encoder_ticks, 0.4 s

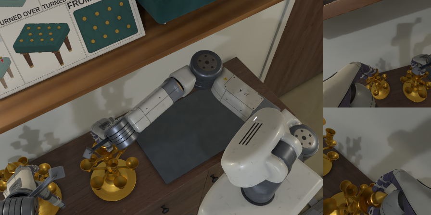R joints 100 -2 -93 91 63 -92 97, 515 132 296, 0 -1 -100, 100 -7 0, 31, tips 15 23 125, 24 69 125, 6 69 125, -10 42 56, -22 42 51. L joints 84 84 -33 113 105 -96 41, 400 361 521, 0 -34 -94, -100 0 0, 96, tips 15 12 123, 21 -106 124, 4 -106 125, -13 -107 122, -28 -104 102. Torso joints 749. Base. Camera -28 391 1351, 41 -39 -83, -68 -73 1
3185,2028,991,3087,2765,1006,3151,31,15,23,125,24,69,125,6,69,125,-10,42,56,-22,42,51,3004,3006,1675,3329,3245,958,2519,96,15,12,123,21,-106,124,4,-106,125,-13,-107,122,-28,-104,102,749,0,0,2048

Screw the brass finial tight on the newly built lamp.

3141,2172,1028,3136,2860,1330,2554,33,15,23,125,24,71,126,6,70,125,-10,39,63,-21,40,57,3003,3007,1675,3329,3245,959,2518,96,15,12,123,21,-106,124,4,-106,125,-13,-107,122,-28,-104,102,749,0,0,2048
